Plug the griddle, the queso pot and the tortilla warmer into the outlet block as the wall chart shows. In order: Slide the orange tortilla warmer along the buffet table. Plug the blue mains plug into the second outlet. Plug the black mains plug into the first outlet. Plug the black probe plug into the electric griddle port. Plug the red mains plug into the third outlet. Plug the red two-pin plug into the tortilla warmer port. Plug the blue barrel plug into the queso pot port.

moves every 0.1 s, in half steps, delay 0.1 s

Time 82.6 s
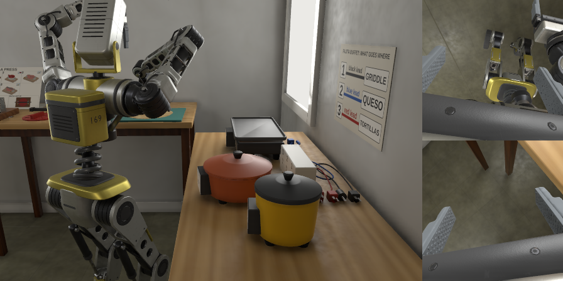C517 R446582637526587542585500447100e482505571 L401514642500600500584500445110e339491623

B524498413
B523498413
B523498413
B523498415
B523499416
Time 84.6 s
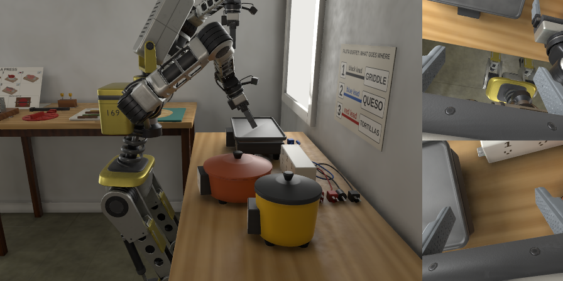C517 R539582564550587498496500400100e500505501 L522514606500600500494500400110e474491650

B508499472
B506500476
R498500501 B505500481
L499500503 B503500487
R499498503 B502500492
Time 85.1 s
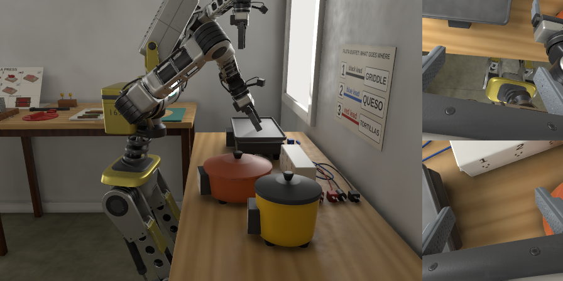C517 R542582555549587494488500401100e498505495 L528514598500600500486500401110e484491646

hold
hold
hold
L501500502
L503498510499500498500
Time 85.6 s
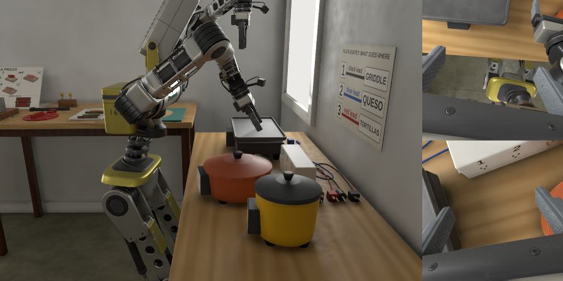C517 R542582555549587493487500401100e498505495 L528514598500600500485500401110e485491646

L506496526500500496500
L509496542501498493500e479502521
L513494558500498491500e469504528
L513494576499498489500e465510537
L512496594500498487500e459516544
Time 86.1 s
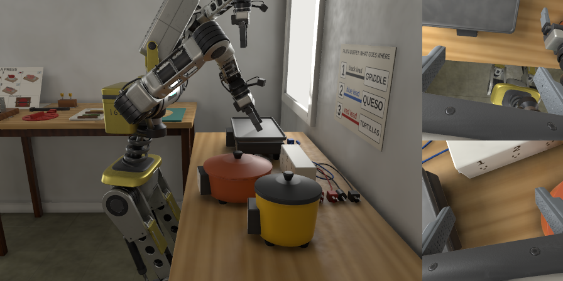C517 R542582555549587494487500401100e498505495 L531513608506600500486501401110e481492650

L510500608500500487500e456522551
L507506619500502487500e453530554
L504518627501502488500e452538557
L499530631502504490500e453548559
L495544631501510493500e457558559
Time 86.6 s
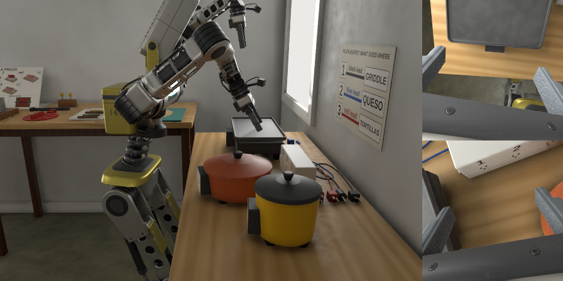C517 R542582555549587494487500401100e498505495 L532516643518598499485502401110e467502667

L493560628500514496500e461568557
L495576618501518497500e468574553
L499590603502524499500e477580549
L505602584502532499500e490586543
L513610563503538501500e501588535
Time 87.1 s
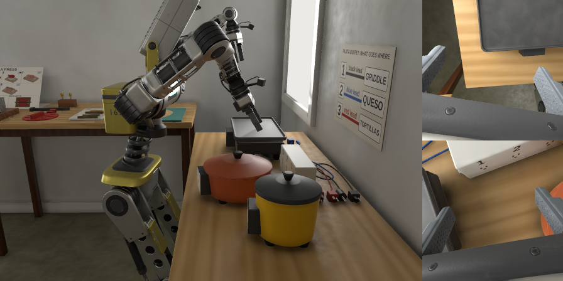C517 R542582555549587494487500401100e498505495 L532537672521598494465502406110e460523681

L522612540504542503500e513586527
L529608519505546502500e525580519
L537602498507552501500e535576512
L544594481510554502500e542566504
L549582467512556501500e550558498
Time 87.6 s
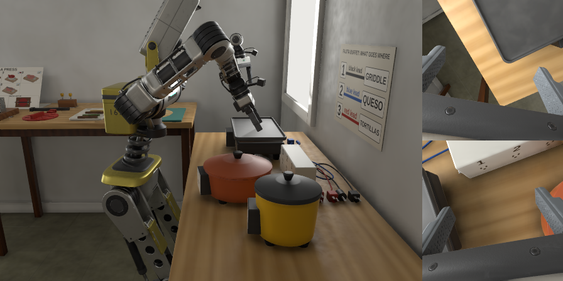C517 R542582555549587494487500401100e498505495 L540565676516598491428505431110e467544685

L549570458513556498500e552554493
Re499498503 L550554451513554496500e550542489
L546542449513552496500e549532487
L545532447515550495500e550524484
L541526451516544497500e546512484
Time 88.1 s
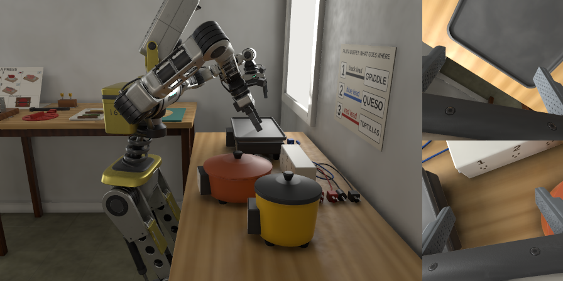C517 R542582555549587493487500401100e497505495 L552579665515599495405513471110e478553683

L534516459513536496500
L526508467509530496500
L519506475508522498500
L512504483506514499500e513500494
L505502491504506498500
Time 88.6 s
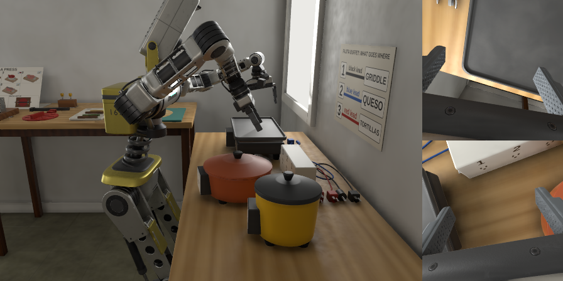C517 R542582555549587493487500401100e497504495 L560582655517599501401517502110e489556679

L501500497
hold
hold
hold
L513508496499502503460
L533518491500502504460
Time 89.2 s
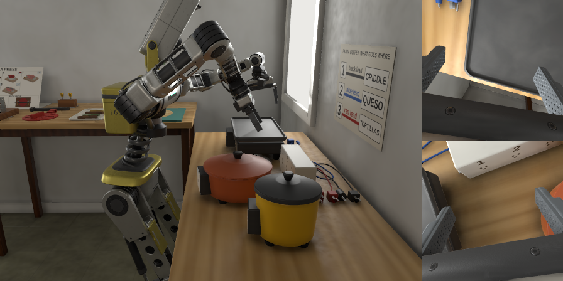C517 R542582555549587493487500401100e497504495 L561583654517599501401517503101e490556678

L566530479499502507460
L591538471499504512473
L600550467501506515500
L596562469501506515500
L577580476500506513500
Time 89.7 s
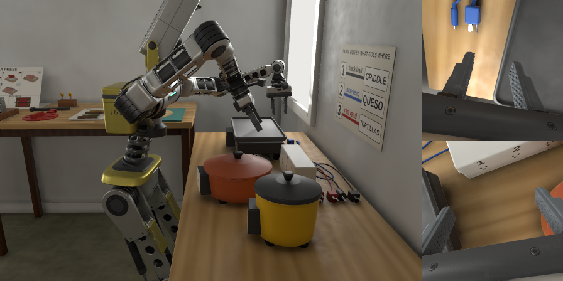C517 R542582555549587493487500401100e497504495 L583595648505600499400505507044e512561660

L557590484500504509500
L535576490502502504500
L518552496501500502500
L506526499
hold
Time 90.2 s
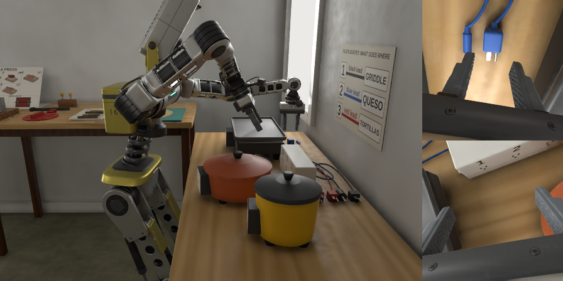C517 R542582555549587493487500401100e497504495 L591611645499600499400500508044e520564648

hold
hold
L500510500500494500497
L498522501500488500500
L498536501500484500500
L499544503501484497500
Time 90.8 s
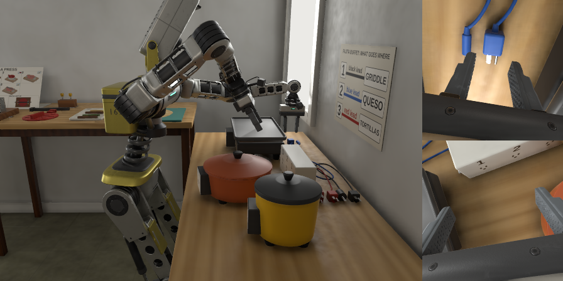C517 R542582555549587493487500401100e497504495 L591614645500600499400500502041e519566648

L498546501500490500500
L500540500500496500500
L502530499
L500518500
L500508500
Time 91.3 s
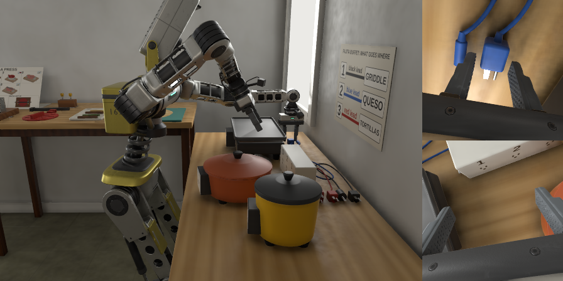C517 R542582555549587493487500401100e497504495 L591625645500600500400500496041e519570648

hold
hold
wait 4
L501500497
hold
hold
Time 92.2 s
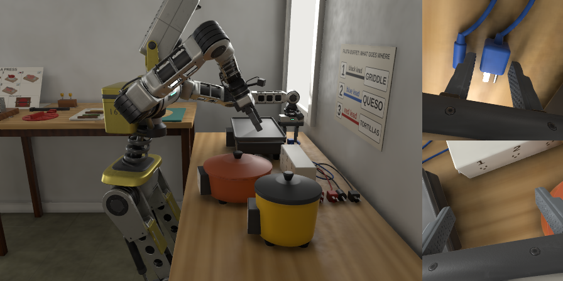C517 R542582555549587493487500401100e497504495 L591625645500600500400500496041e519570647

hold
R500500500500500500460 L500500500500500500460
R500500500500500500460
R500500500500500500460
R500500500500500500482
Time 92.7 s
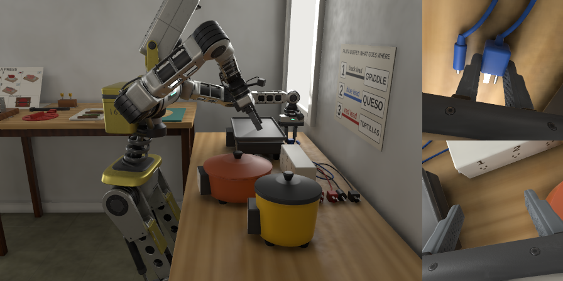C517 R542582555549587493487500401060e497504495 L591625645500600500400500496027e519570647

hold
hold
L500496500
L500488500
L504472498500498500500
L505452496498496501500e505474502
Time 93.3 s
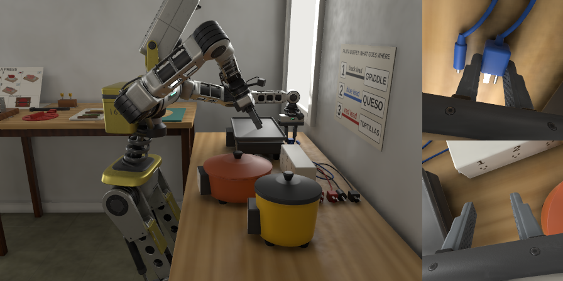C517 R542582555549587493487500401043e497504495 L591624645500600500400500496027e519569647

L499432485497486504500e506464504
L491416473495472507500e508466498
L485408460492458511500e509468491
L482410449488448512500
L479422443488442517500
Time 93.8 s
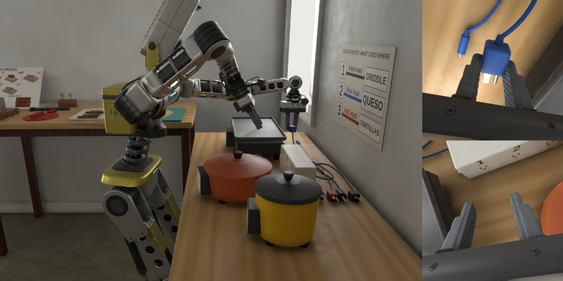C517 R542582555549587493487500401043e497505495 L590603638496600494404494472027e522560647

L476434442489440519500
L476444441490440520500e507480488
L476452441491442522500e508476489
L476458441494442525500e505472491
L477464438494440525500e504470498
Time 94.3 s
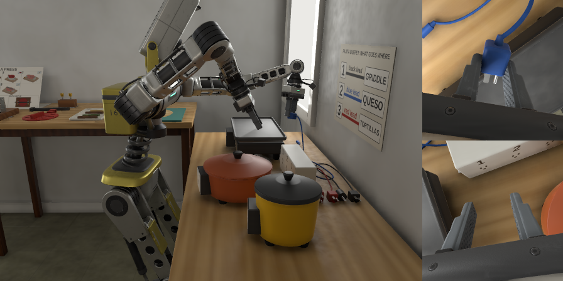C517 R542582555549587493487500401043e497505495 L584587622485597480435475428027e524554643

L477468438495442527500e502472499
Re501496502 L475472439496442529500e501474497
L476476436499444530500e500480496
L476478436500444531500e503492492
L476480436501444533500e505492491
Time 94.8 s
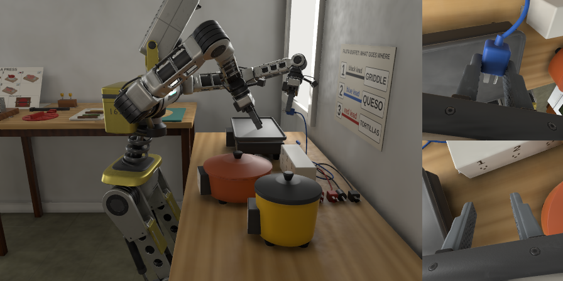C517 R542582555549587493487500401043e497505495 L577579605475591467489463408027e524548642

L475482434501446535500e503494492
L475484434502448537500
L474488433503448538500
L474490433506450539500
L473490431506452539500
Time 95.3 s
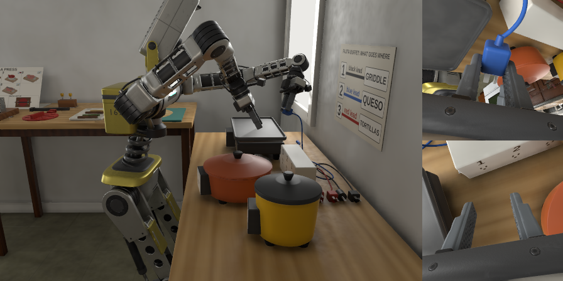C517 R542582555549587493487500401043e497504495 L570575587465582454545471415027e526549639

L472492429507452541500
L472494429508452543500
L473496426510454544500e506506486
L471498423511458546500e508502480
L470498419512458548500
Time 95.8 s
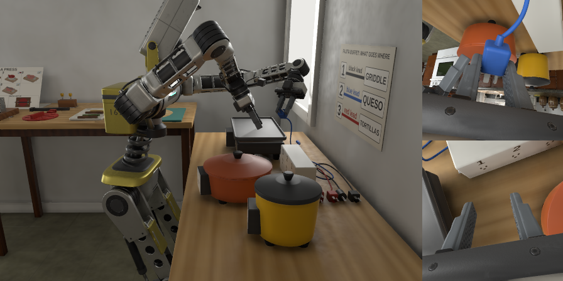C517 R542582555549587493487500401043e497504495 L564573570458571444579499439027e527551636

L468500416512460548500
L467502414512462548500
L467504409514464547500
R499498498501502497500 L470506421511472541500
R499494494504508494500 L478504442507482528500
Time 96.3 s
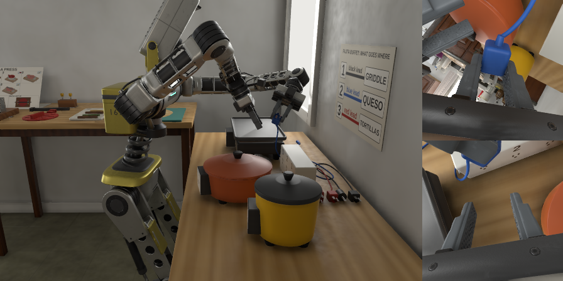C517 R542582555549587493487500401043e497504495 L554574544450557434585546475027e529555627

R499488489506518486500 L489502468505488515500
R500482487509528478500 L494500487
R497480484515534471500
R498480483519538466500 L501500502
R498478483521538465500
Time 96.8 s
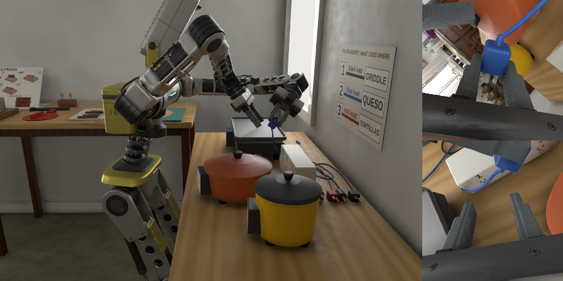C517 R542578552563577489467514407043e492499498 L552574538449554432582555482027e529556626

R498478483522538463500
R498478481525534464500
R498476481525530464500
R498480483521524470500
R497486490515516480500
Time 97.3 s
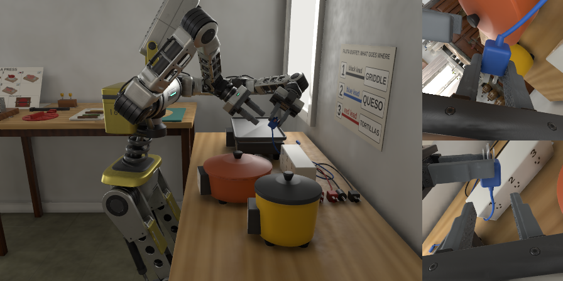C517 R541572547580556481450546427043e489495502 L552574538449554432582555482027e529556625

R499492494508510489500
hold
hold
R500500500
hold
R503502501
